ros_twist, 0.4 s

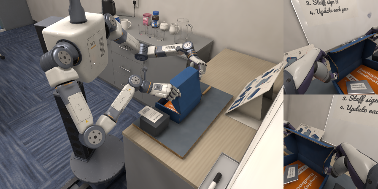R 532 19 1003, 56 35 -76, 83 -15 54, 28, tips 17 17 124, 15 77 125, 6 44 74, -10 40 66, -21 39 59. L 623 235 1002, 11 -64 -76, -68 51 -53, 28, tips 17 -17 124, 15 -77 126, 7 -43 74, -10 -40 66, -21 -39 60. Camera 614 -796 1663, -23 74 -63, 95 31 1

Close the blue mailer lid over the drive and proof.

right_twist: {linear: {x: -0.050, y: 0.028, z: -0.085}, angular: {x: 0.06, y: 0.14, z: 0.35}}
right_gripper: {position: 0.028}
right_thumb: {thumb_x: -0.003, thumb_y: 0.004, thumb_z: 0.000}
right_index: {index_x: 0.000, index_y: -0.002, index_z: 0.000}
right_middle: {middle_x: 0.000, middle_y: 0.000, middle_z: 0.000}
right_ring: {ring_x: 0.000, ring_y: 0.000, ring_z: 0.000}
right_little: {little_x: 0.000, little_y: 0.000, little_z: 0.000}
left_twist: {linear: {x: -0.056, y: 0.011, z: -0.083}, angular: {x: 0.07, y: 0.20, z: -0.52}}
left_gripper: {position: 0.028}
left_thumb: {thumb_x: -0.002, thumb_y: -0.002, thumb_z: -0.001}
left_index: {index_x: 0.000, index_y: 0.000, index_z: 0.000}
left_middle: {middle_x: 0.000, middle_y: 0.000, middle_z: 0.000}
left_ring: {ring_x: 0.000, ring_y: 0.000, ring_z: 0.000}
left_little: {little_x: 0.000, little_y: 0.000, little_z: 0.000}
